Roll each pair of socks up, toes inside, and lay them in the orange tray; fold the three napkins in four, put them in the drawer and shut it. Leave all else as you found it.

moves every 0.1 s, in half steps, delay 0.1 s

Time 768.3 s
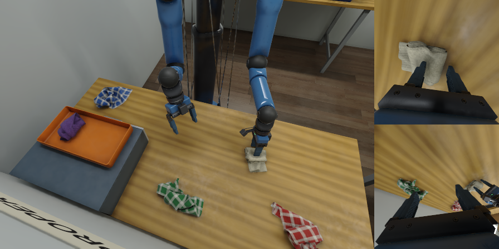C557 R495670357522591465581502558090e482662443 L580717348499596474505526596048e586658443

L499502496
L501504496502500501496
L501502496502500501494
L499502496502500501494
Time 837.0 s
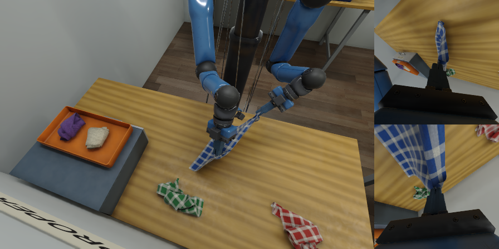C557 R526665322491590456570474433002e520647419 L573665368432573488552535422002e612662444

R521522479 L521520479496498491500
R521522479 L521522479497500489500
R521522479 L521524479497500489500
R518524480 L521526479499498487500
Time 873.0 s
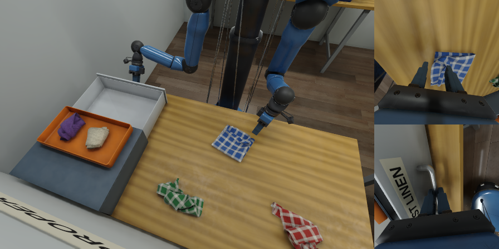C557 R414709458481582445526558577012e500682472 L583702369475596485438473427043e617681447

R500500500500500500500
hold
hold
hold
hold
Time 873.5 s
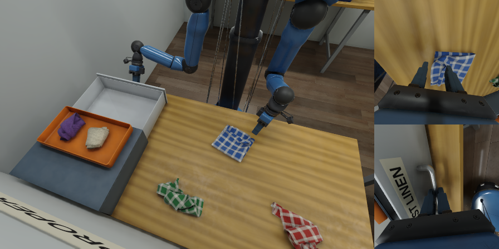C557 R414709458481582445526558577012e500682472 L582702369476596485438473427043e617681447

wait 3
R500500500500500500504
hold
R500500500500500500510
hold
R500498500500500500512
R498496506
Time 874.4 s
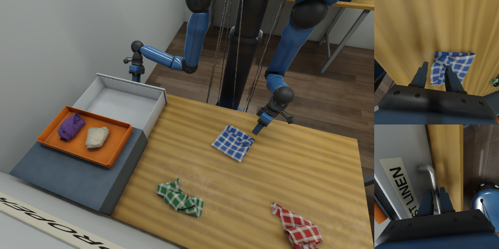C557 R414709458481582445526558577022e500682472 L583702369476596485438473427043e617681447

R499490510500500500504
R503480518
R507468521500502500500
R508454523501504504500
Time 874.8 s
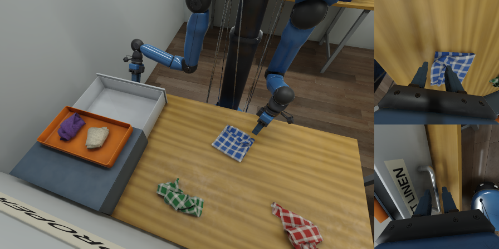C557 R414706460481582445526558577028e499682473 L582702369476596485438473427043e617681447

R508444523499506510500
R505434518498510516500
R504428509496512520503
R506426495495510517500
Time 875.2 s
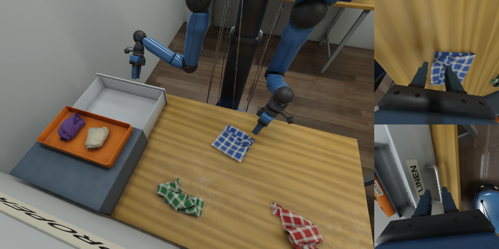C557 R416694465472580446526560575028e501682473 L582702369476596485438473427043e617681447

R510434480496508513505
R518450459500504508500
R526468439506500502500
R533480422509498498500
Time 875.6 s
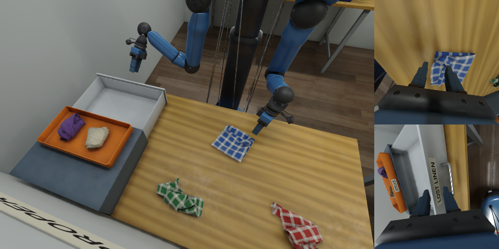C557 R418680461461575447524564573033e504682472 L583702369476596485438473427043e617681447

R537488413509500496500
R541492410509502498500
R542492412506502500503
R546496420500496492500
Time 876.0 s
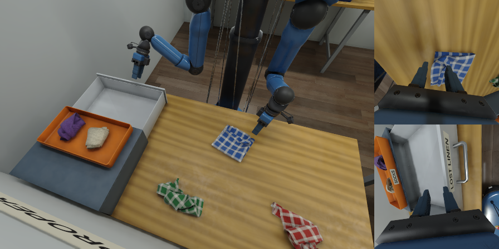C557 R426677442462580453525558577033e509682470 L583702369476596485438473427043e617681447

R547498424492492483504
R548498428487490480500
R549500431485492479505
R551500431487494482500
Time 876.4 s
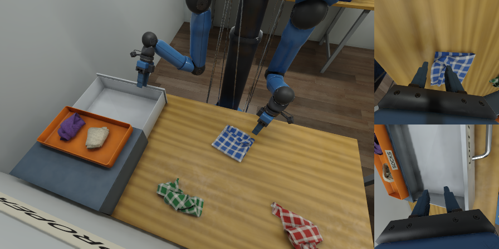C557 R437677425471581449528558577037e511682469 L583702369476596485438473427043e617681447

R553500432490496483500
R555498432497498482500
R555500432501500484500
R556506435504504487500
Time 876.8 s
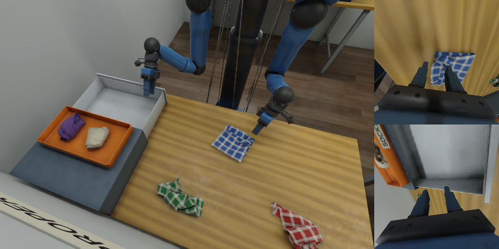C557 R448677410484581443534558574038e511682469 L583702369476596485438473427043e617681447

R561510439507506491503
R570514445513510498500
R577520449518512503500
R581524450516512502500
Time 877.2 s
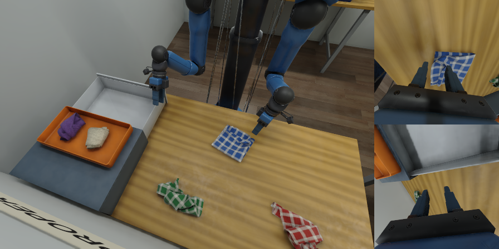C557 R462679397486585450541551575038e511682469 L582702369476596485438473427043e617681447

R583526449511510499500
R583526449508506494500
R583526451505504489500
R583526451504504487500
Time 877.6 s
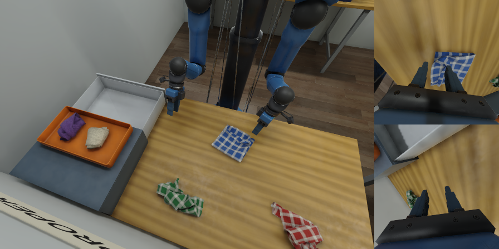C557 R480684386482590460547544576041e511682467 L583702369476596485438473427043e617681447

R583526451504504487503
R583526449506504487500
R583526449506504485504
R583526451508502486500
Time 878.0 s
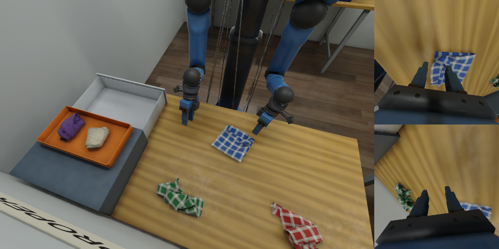C557 R498690375489593464554536576041e511682461 L583702369476596485438473427043e617681447

R583528451510502486500
R582530453512502487500
R582532455513502489500
R583534457515500492500
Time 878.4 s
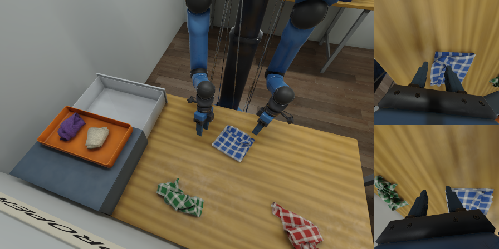C557 R516697365497596471559525577045e513680450 L583702369476596485438473427043e617681447

R582534459519500493500
R580534461522500496500
R575536463523498498500
R563538470523498498500
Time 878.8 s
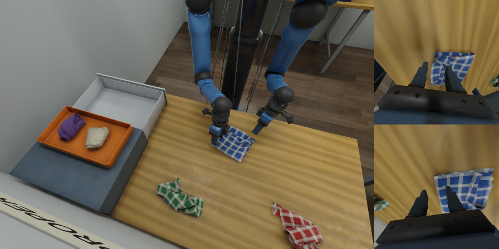C557 R534704355500599486560511579045e519676437 L583702369476596485438473427043e617681447

R543536479521500500500
R522534488512500501500
R509528496
R502520501
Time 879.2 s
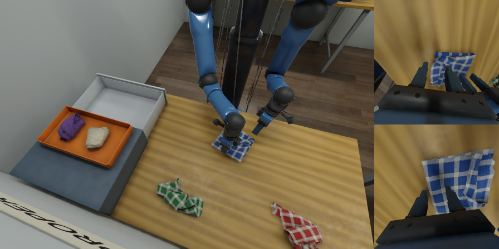C557 R544713350500600500560500580045e524670426 L583702369476596485438473427043e617681447

R500512500
hold
hold
hold
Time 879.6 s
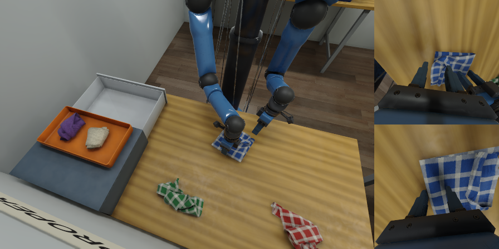C557 R545716350500600500560500580045e524671426 L583702369476596485438473427043e617681447

hold
R499502502
R499510502
R500516500
R500518500
